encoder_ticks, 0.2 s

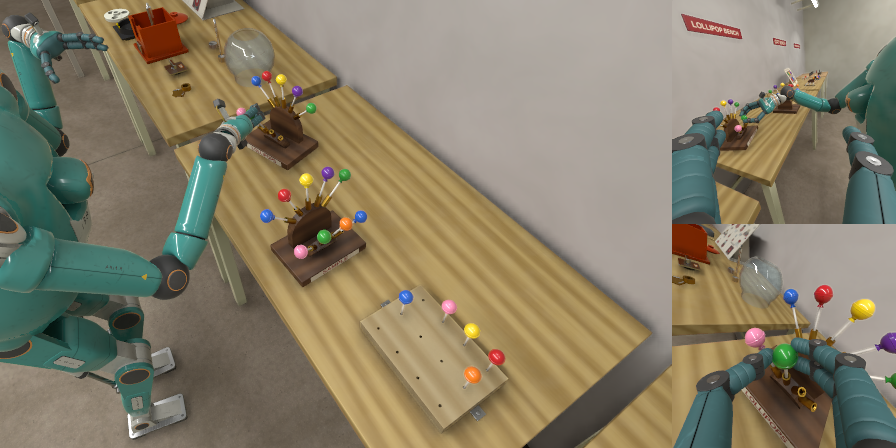R joints 57 9 -27 93 37 -47 54, 587 149 975, 55 78 -28, 79 -39 48, 17, tips 0 -19 145, 12 15 146, -12 16 145. L joints 17 29 81 130 -47 107 -119, 229 354 1116, 53 -85 -7, -84 -51 -18, 126, tips 0 75 145, 12 -74 147, -12 -74 147. Torso joints 448. Base. Camera 368 -861 1690, 28 59 -76, 90 -43 0
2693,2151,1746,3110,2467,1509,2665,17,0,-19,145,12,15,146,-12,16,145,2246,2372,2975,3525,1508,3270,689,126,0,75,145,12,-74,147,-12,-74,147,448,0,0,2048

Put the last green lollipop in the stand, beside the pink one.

2694,2152,1746,3102,2467,1510,2663,2,0,-1,138,12,-1,140,-12,5,141,2248,2374,2973,3524,1507,3269,689,126,0,75,145,12,-74,147,-12,-74,147,448,0,0,2048
